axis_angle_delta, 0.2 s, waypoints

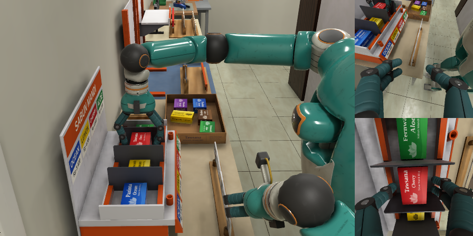R 563 -139 167, 0 0 -100, -100 -2 0, 71, tips 0 -45 146, 12 43 147, -12 43 147. L 319 166 203, 13 -74 -66, -98 -17 1, 49, tips 0 34 146, 12 -33 147, -12 -33 147. Base. Camera 462 712 683, 0 -88 -47, -100 1 -1

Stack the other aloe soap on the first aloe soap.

right position: -0.7 -1.0 2.2; rotation: 0.00 0.00 -1.00 0.5; gripper: 7.2; thumb: 0.0 -0.1 0.0; index: 0.0 0.0 0.0; middle: 0.0 0.0 0.0
left position: 0.0 0.0 0.0; gripper: 5.0; thumb: 0.0 0.1 0.0; index: 0.0 -0.1 0.0; middle: 0.0 -0.1 0.0
base: 0.0 0.0 0.0
